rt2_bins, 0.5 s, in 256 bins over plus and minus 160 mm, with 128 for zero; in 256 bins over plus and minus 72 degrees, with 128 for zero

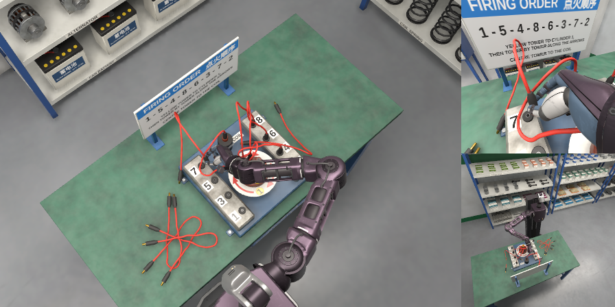R 524 -242 140, 43 53 -73, 78 -62 1, 3, tips 14 28 104, 13 50 105, 5 38 53, -9 36 47, -18 35 43. Base. Camera 9 123 1744, 28 -25 -93, -66 -76 1

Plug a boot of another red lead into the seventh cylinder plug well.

0 135 137 118 129 128 127 255 128 127 128 128 129 128 128 128 128 128 128 128 128 128 128 128 128 128
